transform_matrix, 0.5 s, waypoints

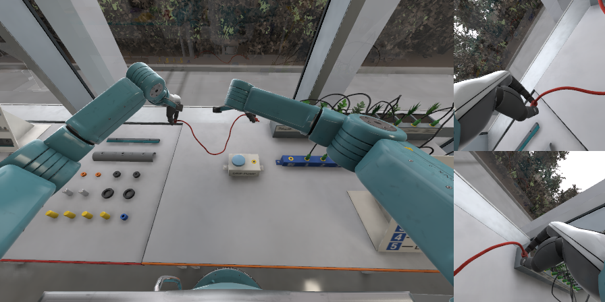R 657 -103 155, 13 -27 -95, 93 -30 21, 2, tips 13 34 124, 16 58 125, 6 44 66. L 641 204 153, -2 17 -98, -98 18 5, 3, tips 13 -34 124, 16 -59 126, 6 -45 65. Base. Head 0 50. Camera 152 1 554, 64 0 -77, 0 -100 0
right matrix: 0.346 0.930 0.126 0.657 0.913 -0.302 -0.273 -0.103 -0.216 0.209 -0.954 0.155; gripper: 0.002; thumb: 0.013 0.034 0.124; index: 0.016 0.058 0.125; middle: 0.006 0.044 0.066
left matrix: -0.183 -0.983 -0.023 0.641 -0.969 0.176 0.175 0.204 -0.168 0.054 -0.984 0.153; gripper: 0.003; thumb: 0.013 -0.034 0.124; index: 0.016 -0.059 0.126; middle: 0.006 -0.045 0.065
base: 0.000 0.000 0.000
head: 0.000 0.871

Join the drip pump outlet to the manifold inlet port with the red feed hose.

right matrix: 0.345 0.929 0.133 0.653 0.914 -0.301 -0.271 -0.104 -0.212 0.215 -0.953 0.158; gripper: 0.000; thumb: 0.013 0.041 0.122; index: 0.017 0.052 0.124; middle: 0.006 0.044 0.065
left matrix: -0.182 -0.983 -0.018 0.637 -0.968 0.176 0.176 0.203 -0.170 0.049 -0.984 0.156; gripper: 0.000; thumb: 0.014 -0.040 0.123; index: 0.016 -0.052 0.124
base: -0.059 0.002 -0.097
